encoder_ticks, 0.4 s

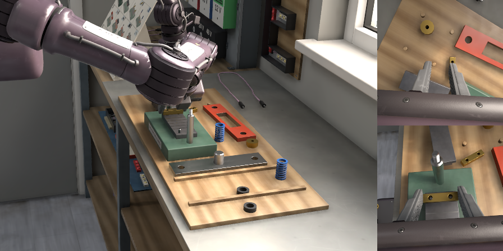R joints 67 22 -85 86 -48 2 -126, 480 110 78, -1 66 -75, 100 1 0, 56. L joints 91 46 -101 97 -74 -19 -15, 554 243 114, 29 13 -95, 42 -91 0, 28. Torso joints 762. Base. Camera 60 -1318 698, 28 87 -41, 95 -30 3
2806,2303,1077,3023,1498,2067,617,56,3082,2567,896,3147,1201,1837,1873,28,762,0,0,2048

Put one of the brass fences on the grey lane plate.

2803,2300,1074,3015,1501,2069,612,71,3081,2567,896,3147,1202,1837,1873,28,762,0,0,2048
